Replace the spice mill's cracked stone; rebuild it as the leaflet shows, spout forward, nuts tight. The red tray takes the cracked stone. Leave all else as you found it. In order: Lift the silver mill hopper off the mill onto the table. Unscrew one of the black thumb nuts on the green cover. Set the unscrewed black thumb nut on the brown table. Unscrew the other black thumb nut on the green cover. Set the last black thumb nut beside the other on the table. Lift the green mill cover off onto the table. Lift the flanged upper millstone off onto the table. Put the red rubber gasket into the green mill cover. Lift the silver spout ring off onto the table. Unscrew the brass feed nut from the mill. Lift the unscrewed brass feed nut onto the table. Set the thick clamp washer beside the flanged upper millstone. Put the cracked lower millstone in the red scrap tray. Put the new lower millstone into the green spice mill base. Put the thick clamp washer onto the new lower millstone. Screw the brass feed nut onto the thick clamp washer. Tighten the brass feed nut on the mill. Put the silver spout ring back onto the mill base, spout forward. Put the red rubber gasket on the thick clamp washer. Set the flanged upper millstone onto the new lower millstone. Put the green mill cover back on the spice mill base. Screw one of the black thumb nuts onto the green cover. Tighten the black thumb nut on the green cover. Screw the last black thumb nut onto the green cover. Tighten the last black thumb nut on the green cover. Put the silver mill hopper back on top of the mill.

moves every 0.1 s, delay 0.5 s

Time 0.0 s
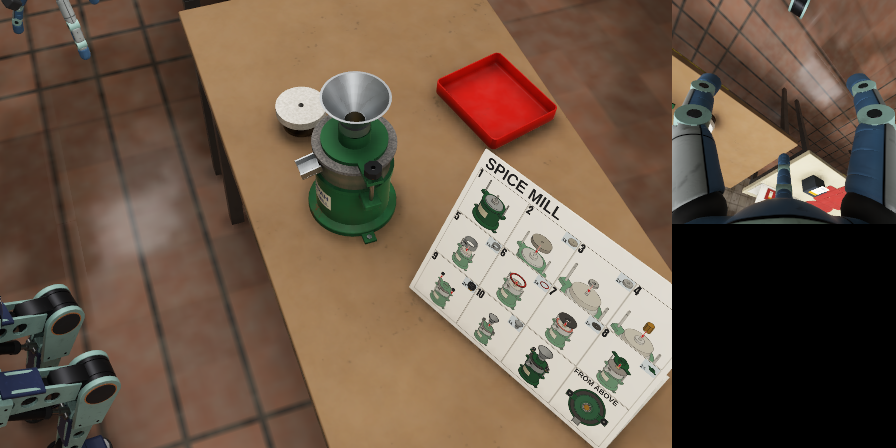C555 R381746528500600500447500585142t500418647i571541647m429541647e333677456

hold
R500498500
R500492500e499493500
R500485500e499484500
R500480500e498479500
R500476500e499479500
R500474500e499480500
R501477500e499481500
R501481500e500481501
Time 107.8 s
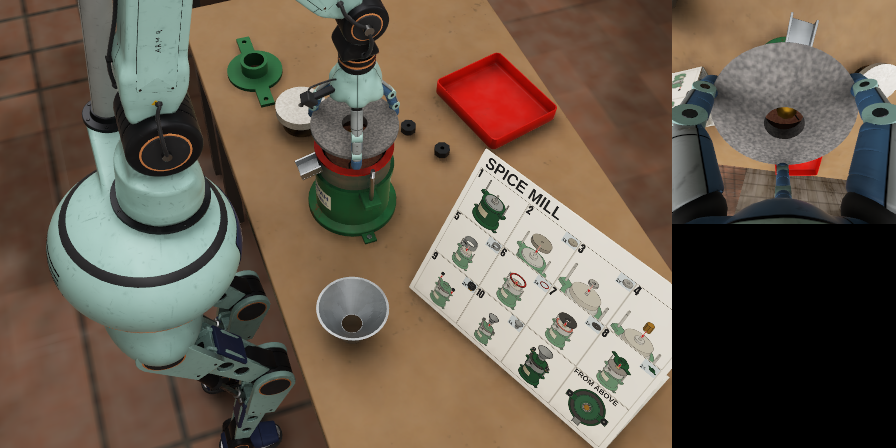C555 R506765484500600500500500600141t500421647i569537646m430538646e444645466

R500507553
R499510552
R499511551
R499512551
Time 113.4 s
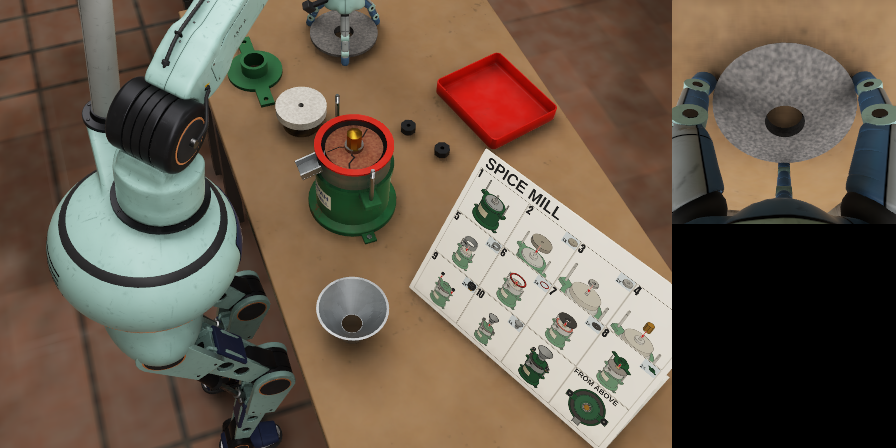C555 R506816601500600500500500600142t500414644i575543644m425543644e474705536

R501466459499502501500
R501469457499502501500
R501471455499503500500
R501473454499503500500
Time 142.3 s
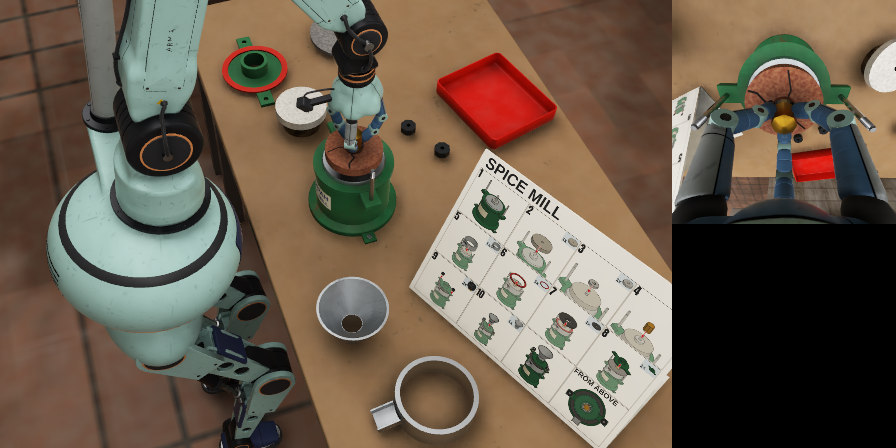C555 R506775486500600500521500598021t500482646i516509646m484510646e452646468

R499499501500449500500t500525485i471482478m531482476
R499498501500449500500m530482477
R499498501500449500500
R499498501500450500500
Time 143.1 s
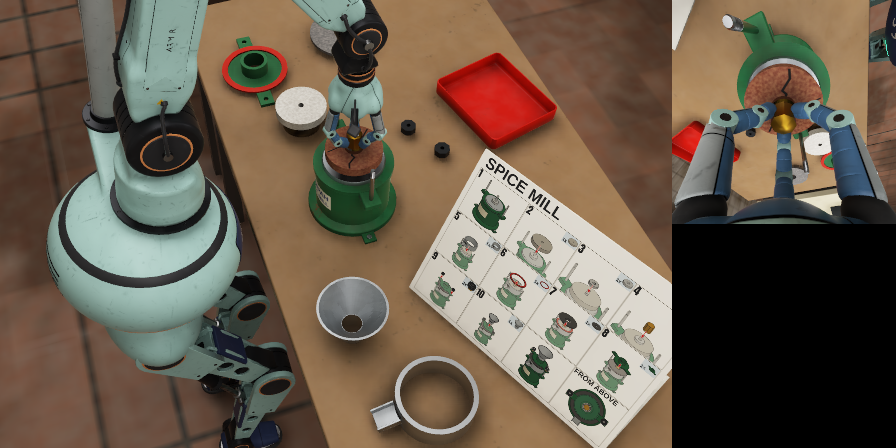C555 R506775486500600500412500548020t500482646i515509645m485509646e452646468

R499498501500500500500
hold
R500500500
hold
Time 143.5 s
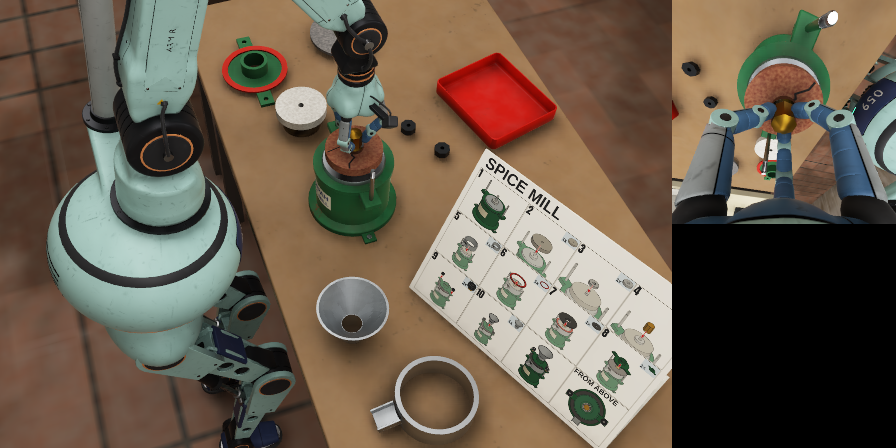C555 R506774486500600499401500487020t500482646i516509646m485509646e452646468

hold
hold
R499499501500501500500t500522488i475484482m525483481
R499498502500502500500t500509496i489493494m511492494
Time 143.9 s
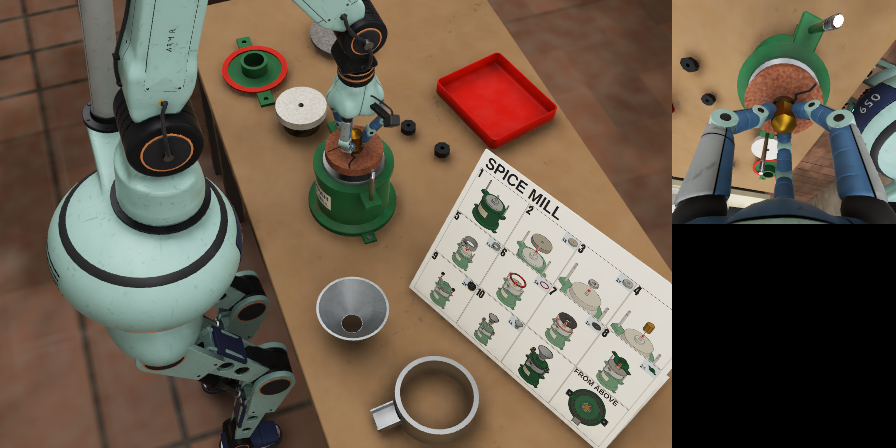C555 R506775486500600499401500485020t500482646i516509645m485509646e452646468

Rt500499500i500501500m499500500
R499499501500505500500t500498500i502502500m498502500
R500499501500522500500t500496500i503502500m496503500
R500499500501539500500
R500500500501547500500
R500500499500551500500i500501500
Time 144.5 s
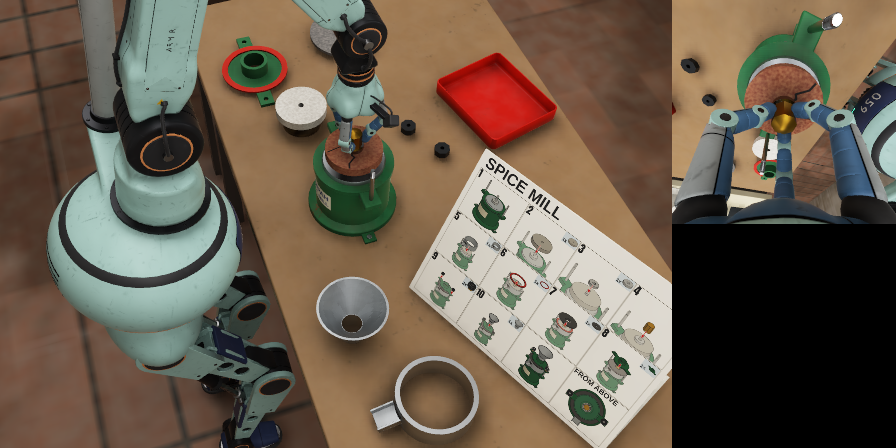C555 R506774486500600499401500487021t500481646i516509646m485509646e452646468

R501500500500551500500i501501500m498501500
R501500500500552500500t500499500i502501500
R501500499500552501500t500498500m498500500
R500500499500551501500
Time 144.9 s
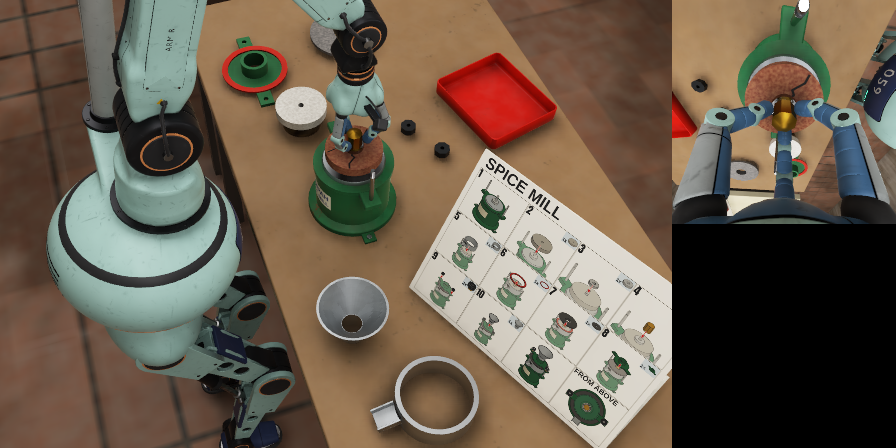C555 R506774486500600500402500518029t500477646i520511646m481512646e451646468

R500500499500551500500
R500500500500551500500t500499501
R500500500500551500500i501501501
R500500499500551500500m499500500
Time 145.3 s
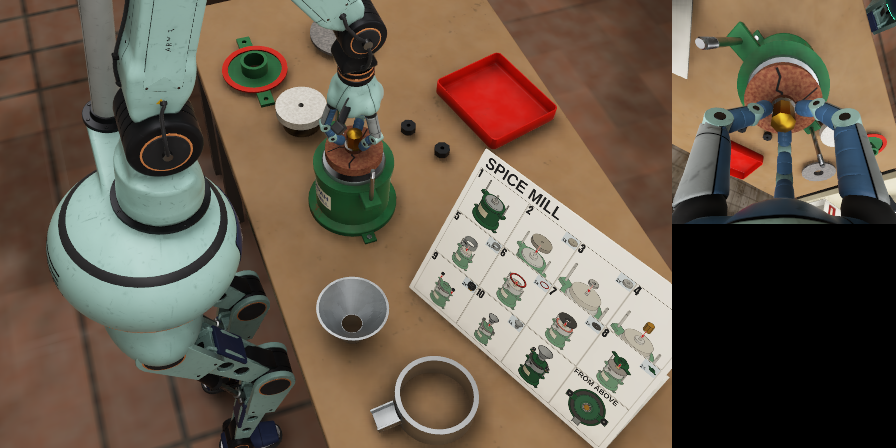C555 R506774486500600500443500582032t500476646i521512646m479513646e451646468

R499500499500551500500
R499500500500551500500
R499500500500551500500
R499500500500551500500
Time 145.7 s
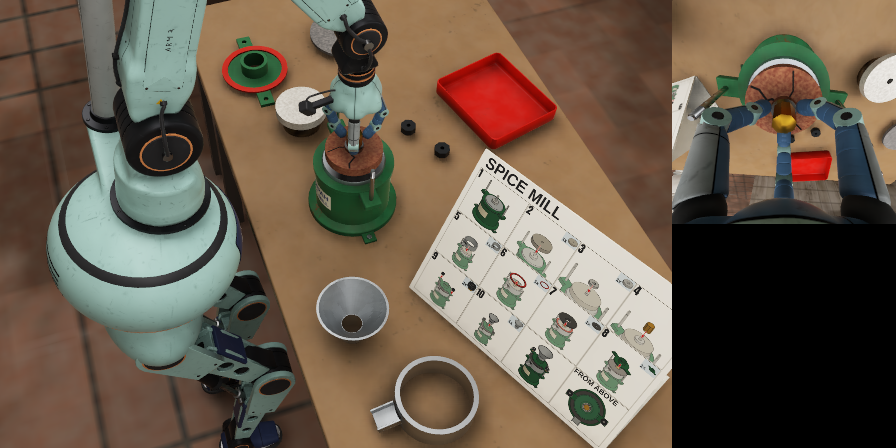C555 R506774486500600500518500598034t500474646i522512646m478512646e452646468

R499500500500552500500
R500500500500552500500
R500500500501551500500
R499500500501552500500
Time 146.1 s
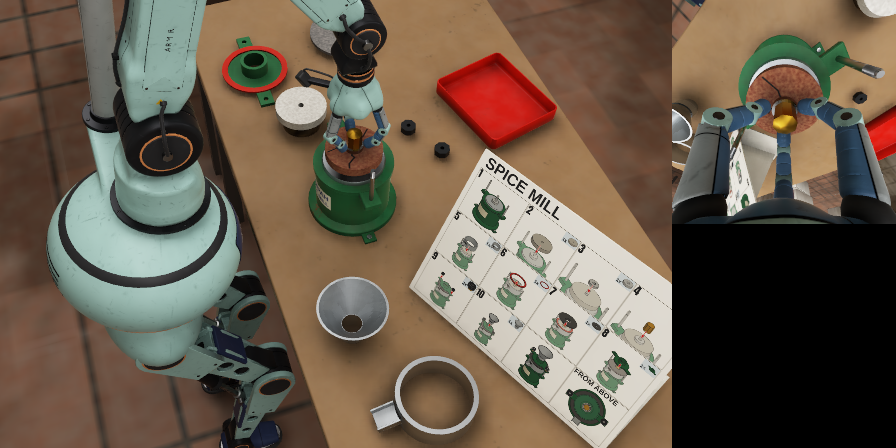C555 R506774485500600500582500557036t500474647i523513647m478512646e451646468

R499500500500551500500
R499500501500552500500
R500500501500551500500
R500500501500551500500
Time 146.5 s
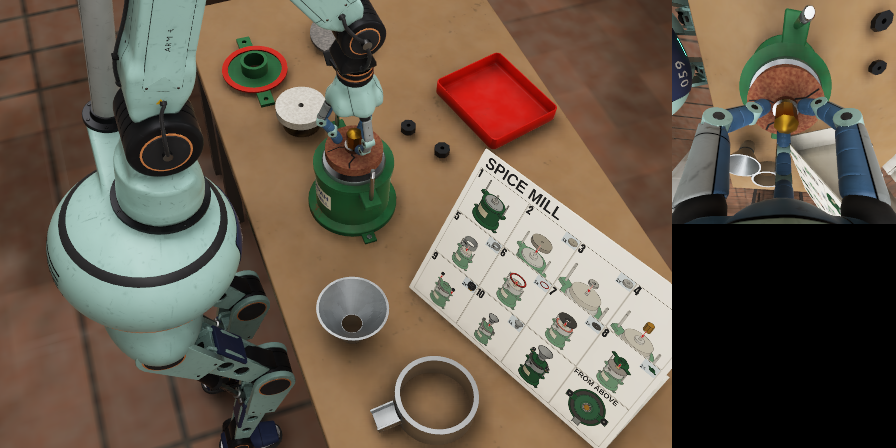C555 R506774485500600500598500482036t500474647i523513647m477512646e451646468

R500500501500551500500
R500500500500551500500
R500500500500550500500
R500500501500551500500
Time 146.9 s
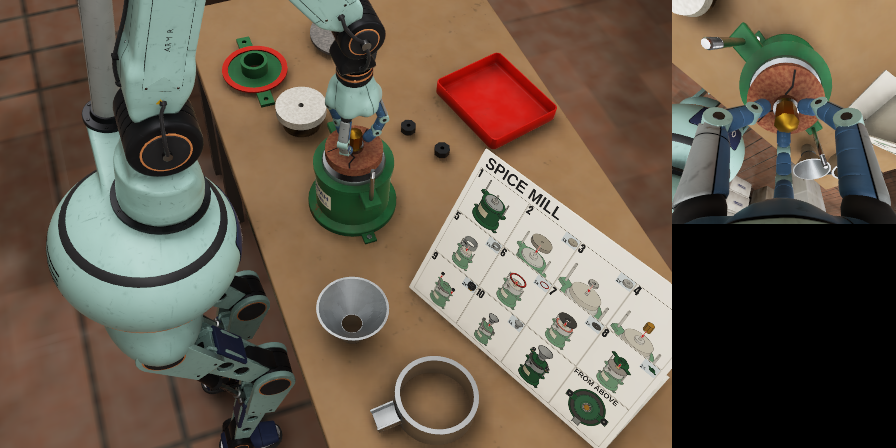C555 R506774486500600500557500418036t500474647i523513647m477512646e451646468

R501500501500552500500
R501500500500548500500
R500500500500530500500
R500500500500510500500
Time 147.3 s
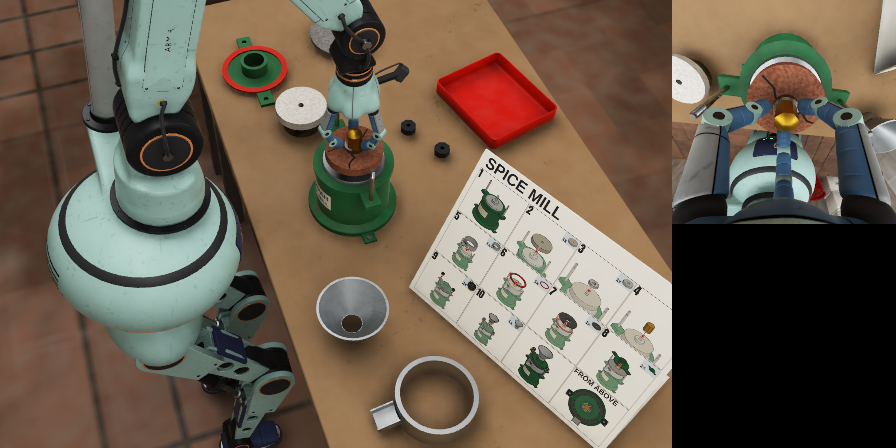C555 R506774486500600500482500402036t500474647i523513647m477512646e451646468

hold
hold
hold
hold
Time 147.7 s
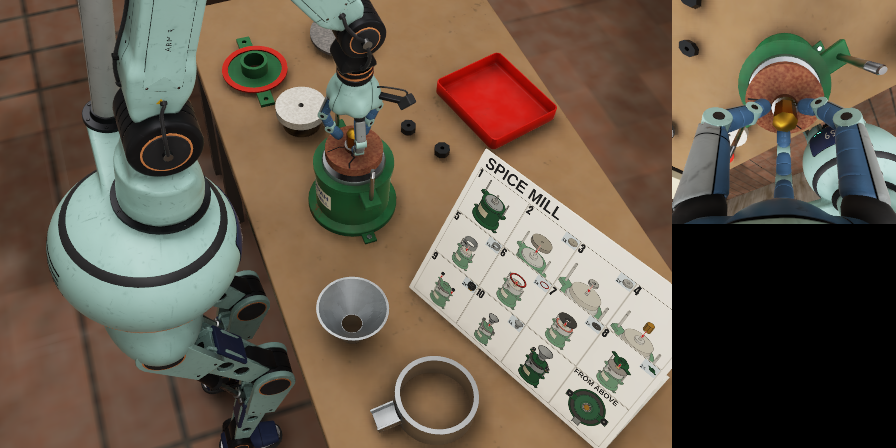C555 R506774486500600500419500441036t500474647i523513647m477512646e451646468

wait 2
Rt500506500i495497500m509496501
R500501500500499500500
R500501500500498500500t500506500i495497500m505498500
R500500500500498500500t500501499m503498499
R500500500500498500500t500507497i491495496m508495496
R500500500500495500500t500513494i484490491m515491491
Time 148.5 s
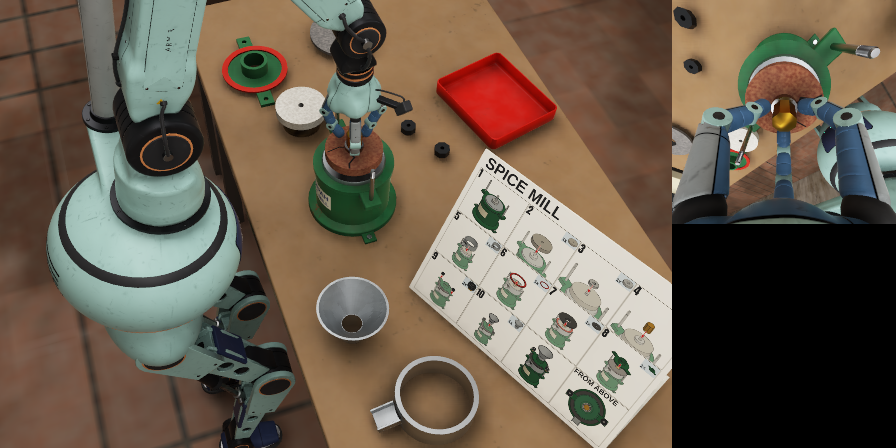C555 R506774486500600500414500449036t500474647i523513647m477512646e451646468

R499500500500479500500t500518491i478487486m521488487
R499499500500463500500t500514494i483489490m516491491
R500499500500453500500t500513494i482488490m517493491
R500499500500449500500t500515493i481486488m519492489
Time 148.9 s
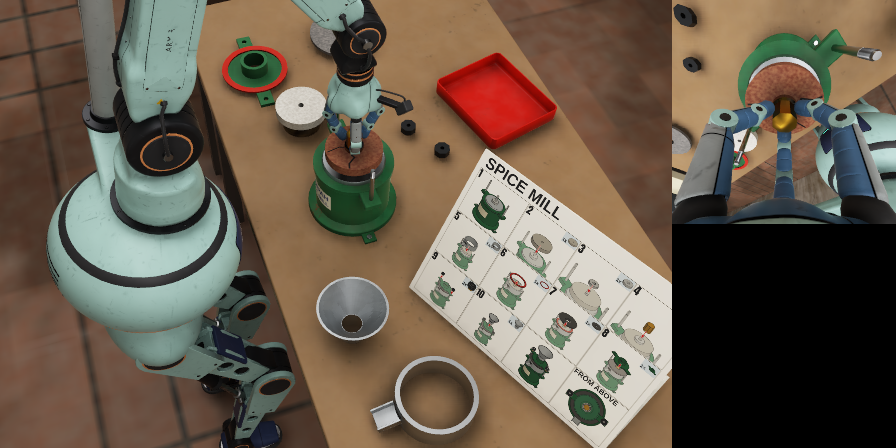C555 R506774486500600500415500447025t500479647i519511648m484509647e451646468

R500499500500449500500t500516492i479484486m522491487
R500499500500449500500t500517492i478482485m523491486
R500499500500448500500
R500499500500449500500
